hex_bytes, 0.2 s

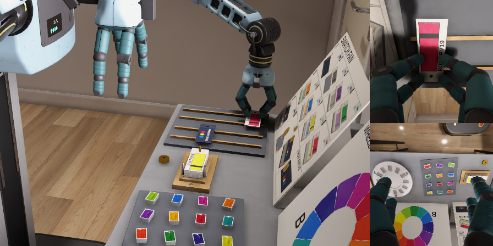R -91 292 768, 0 100 0, 16 0 99, 112, tips 19 -66 131, 19 66 131, -19 66 131, -19 -66 131. L 210 576 1259, 0 100 0, -98 0 21, 21, tips 19 19 130, 19 -19 130, -19 -19 130, -19 19 130. Base. Camera 611, 1 44 90, 100 -3 0

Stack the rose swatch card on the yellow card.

8008008008008008000008008008008008008008008008008008008008D0855727800800800F098007E57F380081F7E880081F7EE8007E57ED800800800
